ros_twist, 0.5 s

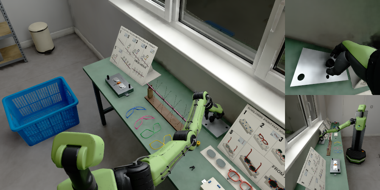R 461 -728 61, 0 0 -100, -14 -99 0, 48, tips 15 15 124, 24 79 126, 6 79 125, -10 40 66. Base. Camera -321 -92 1151, 70 -19 -69, -29 -96 -3

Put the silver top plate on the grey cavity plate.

twist: {linear: {x: 0.000, y: 0.000, z: -0.027}, angular: {x: 0.01, y: 0.01, z: 0.02}}
gripper: {position: 0.038}
thumb: {thumb_x: 0.000, thumb_y: 0.005, thumb_z: -0.001}
index: {index_x: 0.000, index_y: -0.006, index_z: -0.002}
middle: {middle_x: 0.000, middle_y: -0.004, middle_z: -0.001}
ring: {ring_x: 0.000, ring_y: 0.000, ring_z: -0.002}
cmd_vel: {linear: {x: 0.000, y: 0.000}, angular: {z: 0.000}}
